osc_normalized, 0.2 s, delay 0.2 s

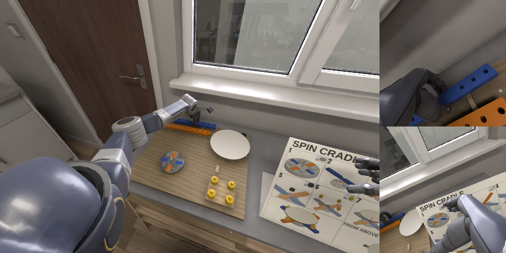R 440 -203 338, 21 77 -60, 92 -36 -14, 96, tips 15 -12 123, 21 106 124, 4 106 125, -13 107 122, -28 104 102. L 720 342 48, 0 0 -100, -97 -25 0, 24, tips 16 -27 124, 23 -66 125, 6 -66 125, -10 -40 61, -21 -39 55. Base. Head 29 43. Camera 106 40 644, 64 36 -68, 49 -87 0

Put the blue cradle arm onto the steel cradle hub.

[0.000, 0.000, 0.000, 0.000, 0.000, 0.000, -1.00, 0.000, 0.000, 0.000, 0.000, 0.000, 0.000, 0.000, 0.000, 0.000, 0.000, 0.000, 0.000, 0.000, 0.000, 0.000, 0.003, -0.003, 0.044, 0.000, 0.000, 0.000, 0.80, 0.000, 0.000, 0.000, 0.000, 0.000, 0.000, 0.000, 0.000, 0.000, 0.000, -0.006, -0.010, -0.003, -0.007, -0.007, 0.000, 0.000, 0.000, 0.000, 0.000]
